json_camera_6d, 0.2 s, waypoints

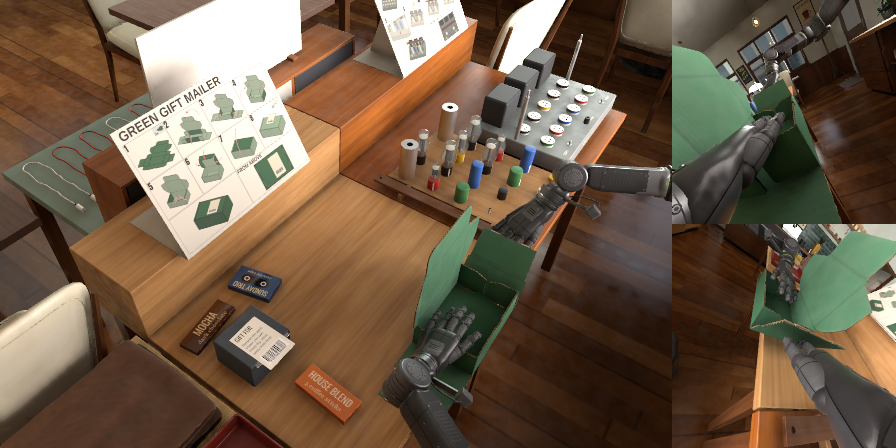R 452 71 1413, -4 73 68, -87 30 -38, 30, tips 56 104 74, 26 143 97, 4 154 102, -17 145 98, -40 123 86. L 251 290 1234, 34 43 84, -41 87 -28, 29, tips 56 -104 74, 27 -143 97, 4 -153 102, -17 -142 101, -40 -123 85. Base. Camera 1858, 0 -71 -70
{"right": {"position": [0.452, 0.071, 1.413], "rotation": [0.488, 0.608, -0.626, -0.872, 0.304, -0.384], "gripper": 0.030, "thumb": [0.056, 0.104, 0.074], "index": [0.026, 0.143, 0.097], "middle": [0.004, 0.154, 0.102], "ring": [-0.017, 0.145, 0.098], "little": [-0.040, 0.123, 0.086]}, "left": {"position": [0.251, 0.290, 1.234], "rotation": [0.845, 0.249, -0.474, -0.411, 0.869, -0.277], "gripper": 0.029, "thumb": [0.056, -0.104, 0.074], "index": [0.027, -0.143, 0.097], "middle": [0.004, -0.153, 0.102], "ring": [-0.017, -0.142, 0.101], "little": [-0.040, -0.123, 0.085]}, "base": [0.000, 0.000, 0.000]}

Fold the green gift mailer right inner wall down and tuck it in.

{"right": {"position": [0.443, 0.069, 1.360], "rotation": [0.343, 0.658, -0.671, -0.919, 0.382, -0.095], "gripper": 0.029, "thumb": [0.056, 0.104, 0.074], "index": [0.027, 0.143, 0.097], "middle": [0.004, 0.153, 0.101], "ring": [-0.017, 0.145, 0.098], "little": [-0.039, 0.122, 0.086]}, "left": {"position": [0.253, 0.297, 1.239], "rotation": [0.842, 0.236, -0.485, -0.406, 0.869, -0.282], "gripper": 0.029, "thumb": [0.058, -0.103, 0.075], "index": [0.027, -0.144, 0.096], "middle": [0.004, -0.153, 0.102], "ring": [-0.018, -0.145, 0.097], "little": [-0.040, -0.123, 0.085]}, "base": [0.000, 0.000, 0.000]}
